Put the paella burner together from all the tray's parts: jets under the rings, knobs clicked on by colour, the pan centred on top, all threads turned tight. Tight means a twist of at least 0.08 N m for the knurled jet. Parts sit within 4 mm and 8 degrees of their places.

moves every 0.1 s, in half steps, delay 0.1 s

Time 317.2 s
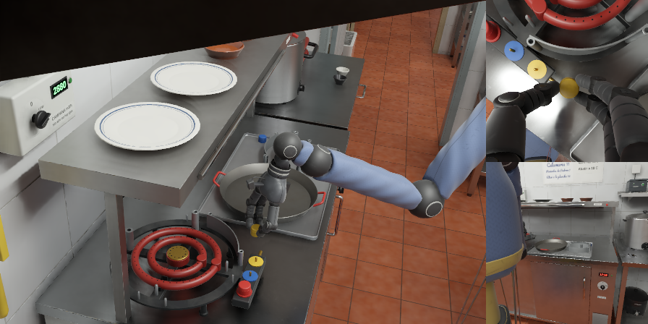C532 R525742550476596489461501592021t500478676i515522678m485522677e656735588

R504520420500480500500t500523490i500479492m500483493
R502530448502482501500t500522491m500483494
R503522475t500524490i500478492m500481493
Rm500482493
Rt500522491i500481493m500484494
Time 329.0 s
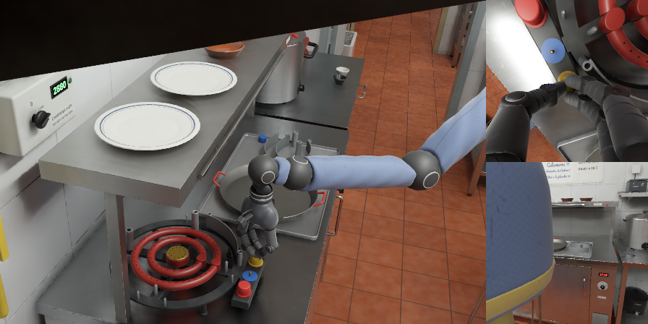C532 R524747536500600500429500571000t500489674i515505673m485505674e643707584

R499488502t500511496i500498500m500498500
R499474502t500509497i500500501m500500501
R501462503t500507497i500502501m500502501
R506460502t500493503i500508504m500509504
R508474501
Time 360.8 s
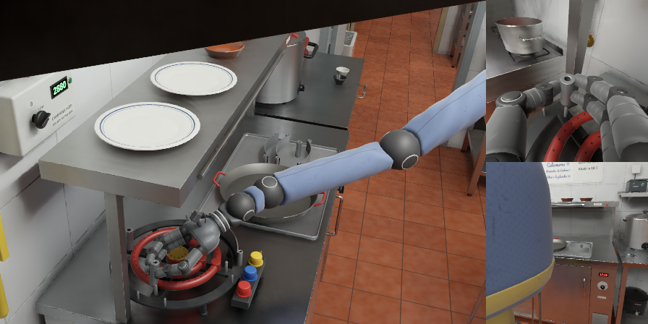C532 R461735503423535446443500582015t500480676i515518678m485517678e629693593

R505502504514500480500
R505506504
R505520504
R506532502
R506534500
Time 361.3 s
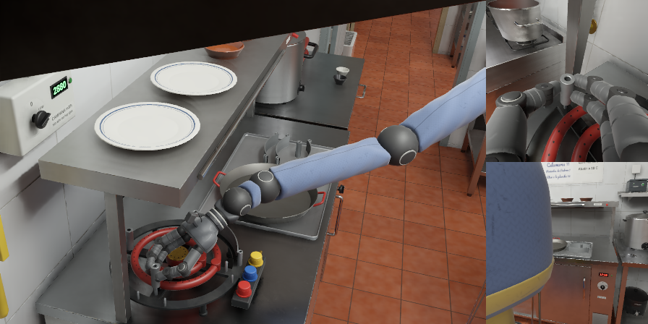C532 R461739504427546449443500582015t500480676i515518678m485517678e627689591

R507528498
R506514500
R506502500
hold
hold
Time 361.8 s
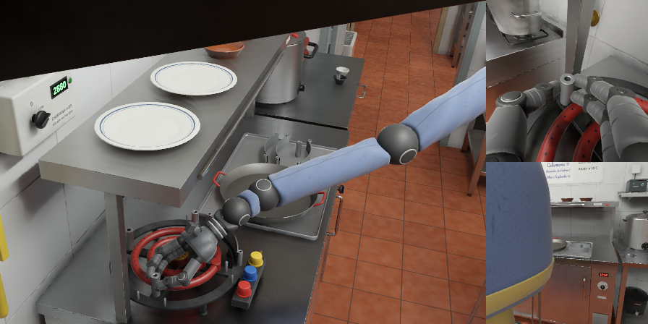C532 R461746504427546449443500582015t500480676i515518678m485517678e626688590

Rt500511496m500494499
R506494500
R510492502
hold
hold
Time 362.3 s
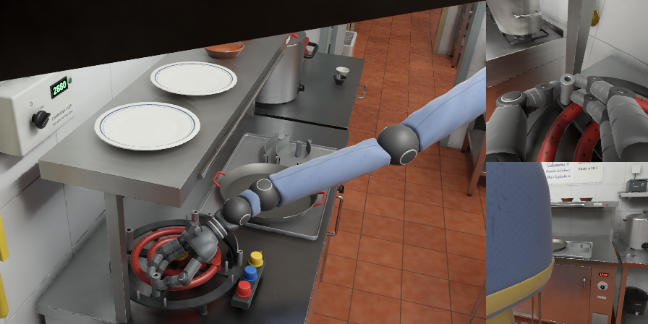C532 R461745504427546449443500582014t500481676i515518678m485517679e627689590

R506494500500500500500
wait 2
Rt500505498i500496499m500497499
Rt500499500i500499500m500499500
Rt500498500i500501500m500502500
Rt500497500i500503500m500503500
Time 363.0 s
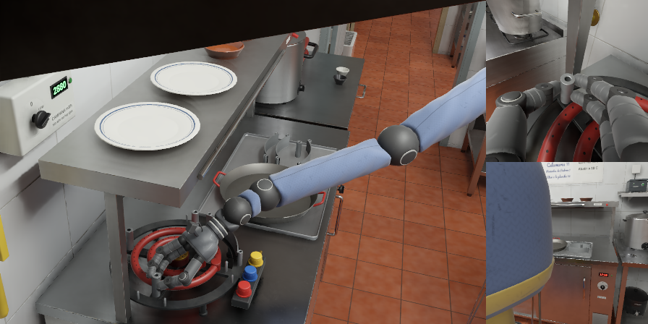C532 R461745504427546449443501582016t500479677i515518678m485517679e627689590

Rt500497500i500504500m500504500
Rt500495500i500506500m500508500
hold
Rm500504499
Rm500502499
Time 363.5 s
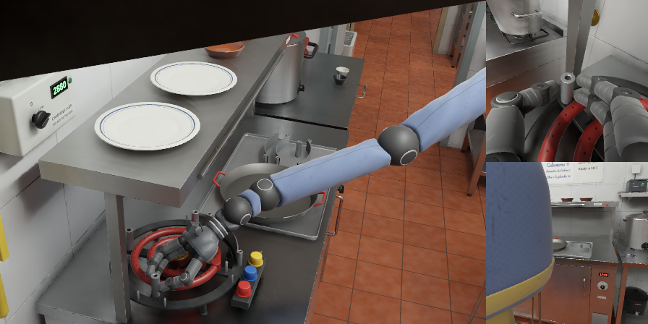C532 R461745504427546449443501582029t500473677i515525678m485525678e627689590

hold
R506486500
R506474500
R504462501e487484506
R504452501
R504458501
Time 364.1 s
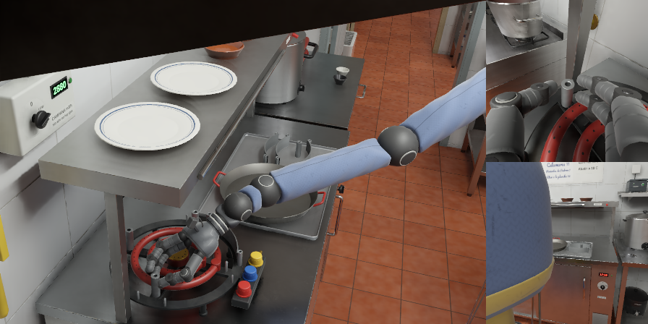C532 R461739504427546449443500582030t500473677i515525678m485526678e627691593

Rm500499500
R504492499
hold
hold
R519488524498506493500t500505500i500495500m500496500
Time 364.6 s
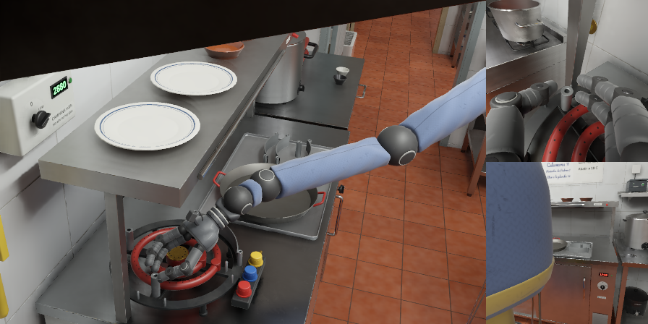C532 R462737504427546449443501582029t500473677i515525678m485525678e627691593

R535478549494514487500
R546476572494520483500t500505500i500495500m500496500
R547478581492524480500t500501500i500499500m500501500
R546484589492526480500t500504499i500497499m500498500
R547488592492528480500t500502500i500498500m500497500e536544535
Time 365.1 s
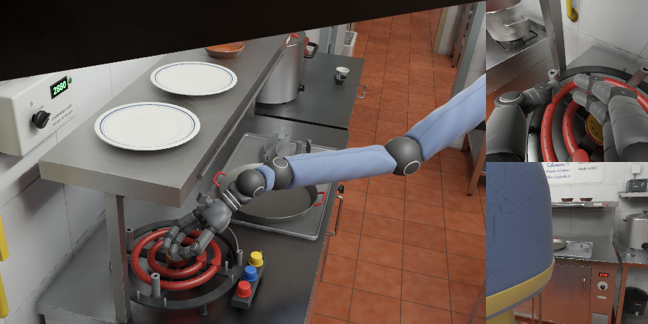C532 R472733523427555459459513590020t500479676i515520678m485522678e639708604

R548490596490528479500t500503499i500497499m500498500e535540532
R547488598490530479500t500506498i500495499m500496499e533538525
R549490599490530479500t500499500i500500501m500499500e534534519
R550488601490530479500t500498501i500501501e533530514
R548488603490530479500e531526509
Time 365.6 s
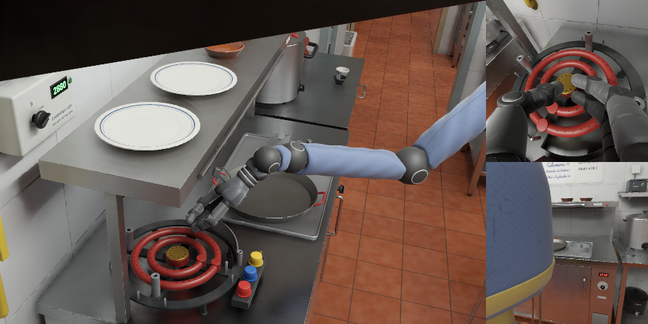C532 R484731550430565472487527595014t500481676i515517678m485518678e650719611

R548490603490532479500i500501500e528524506
R549490605489532479500e526522505
R550488603488532481500
R548490603488532481500
R547488604488532481500
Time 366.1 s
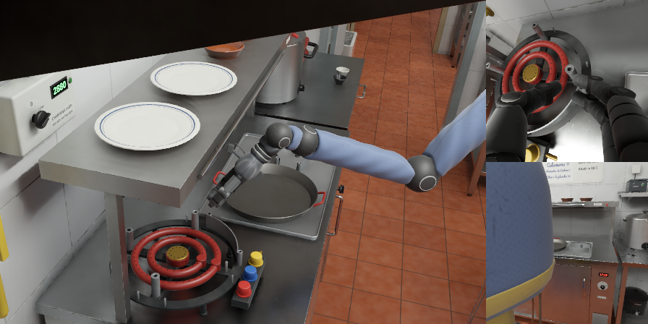C532 R496730578436575483519537591016t500480677i515518678m485518678e659727611

R549490605488532481500
R549490605488532481500
R548490607487534483500
R548488607487534483500
R548490607487534483500
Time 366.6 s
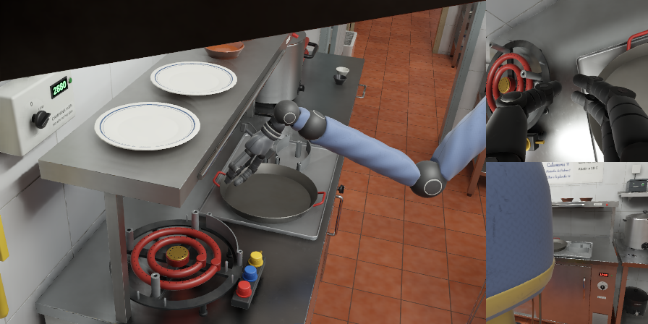C532 R508729607445583490549542576016t500480677i515518678m485518678e664730611

R548488607488532481500
R548492607488532481500
R547490609487534483500
R547494609489534483500e490494539
R549494611490534481500
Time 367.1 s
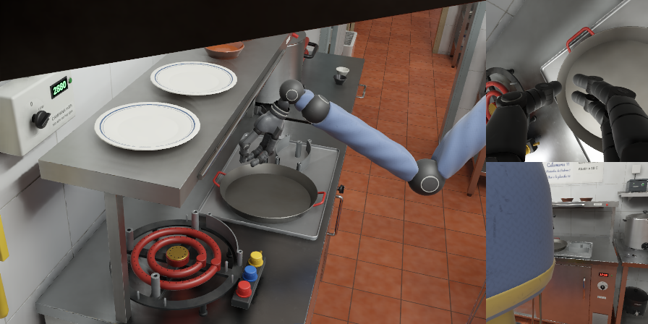C532 R520728635455589494575541552016t500480677i515518678m485518678e664730616

R549500610490534481500
R548508607490534481500
R549518610492534480500
R549528610492534480500
R547536609494534481500e501496566
